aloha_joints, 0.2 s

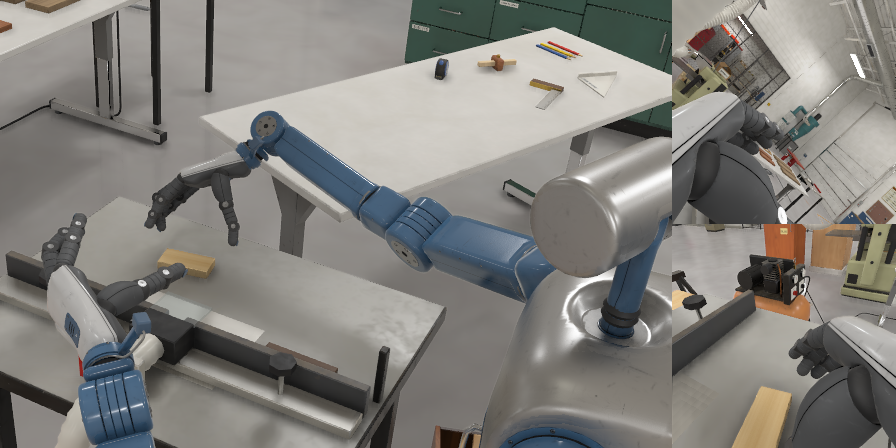R joints 59 38 -13 39 77 -79 -18, 914 -535 983, -7 58 -81, 99 14 1, 136, tips 21 -27 169, 28 159 171, 6 139 171, -18 147 168, -40 155 141. L joints 36 25 -23 116 -119 34 -108, 744 -10 1299, 5 -100 4, -97 -6 -22, 136, tips 21 15 175, 30 -148 177, 6 -149 178, -18 -150 173, -40 -147 146. Torso joints 398. Camera 116 974 2075, 26 -81 -52, -93 -35 9
[0.627, 0.430, -0.402, 2.017, -2.085, 0.596, -1.887, 1.00, 0.021, 0.015, 0.175, 0.030, -0.148, 0.177, 0.006, -0.149, 0.178, -0.018, -0.150, 0.173, -0.040, -0.147, 0.146, 1.033, 0.660, -0.236, 0.680, 1.338, -1.372, -0.316, 1.00, 0.021, -0.027, 0.169, 0.028, 0.159, 0.171, 0.006, 0.139, 0.171, -0.018, 0.147, 0.168, -0.040, 0.155, 0.141, 0.398]

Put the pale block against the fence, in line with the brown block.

[0.627, 0.430, -0.402, 2.017, -2.085, 0.596, -1.887, 1.00, 0.021, 0.015, 0.175, 0.030, -0.148, 0.177, 0.006, -0.149, 0.178, -0.018, -0.150, 0.173, -0.040, -0.147, 0.146, 1.033, 0.660, -0.236, 0.680, 1.338, -1.372, -0.316, 0.74, 0.021, -0.016, 0.176, 0.021, 0.149, 0.176, 0.008, 0.064, 0.116, -0.015, 0.059, 0.112, -0.031, 0.063, 0.120, 0.398]
